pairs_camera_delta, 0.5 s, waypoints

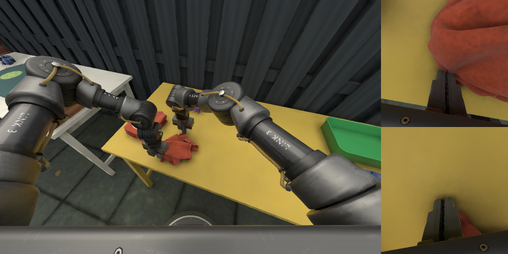R -36 26 770, 3 58 81, 94 26 -22, 3. L -161 149 659, 0 64 77, 94 26 -22, 2. Base. Camera 1418, 0 -65 -76

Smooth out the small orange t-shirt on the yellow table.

R: position x=+2 y=-12 z=-13 rotation rx=-0.1 ry=-0.1 rz=+0.0 grip=-2 | L: position x=+1 y=-10 z=-13 rotation rx=-0.1 ry=-0.1 rz=+0.0 grip=-2 | base forward=+0 left=+0 turn_left=+0.0
